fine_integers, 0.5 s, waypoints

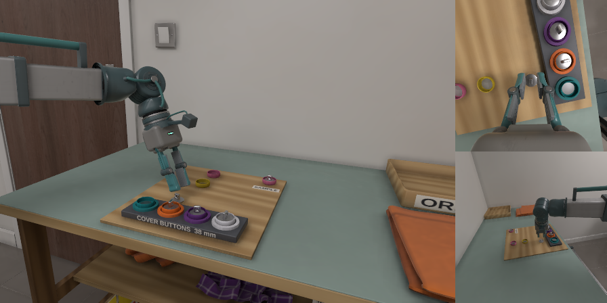R 461 555 57, 40 -9 -91, -21 -98 0, 22. Camera 768 -1 320, -31 91 -28, 94 33 3
46109,55506,5732,30119,-3144,6408,2199

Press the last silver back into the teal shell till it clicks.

46005,55602,4844,30141,-3129,6365,2199
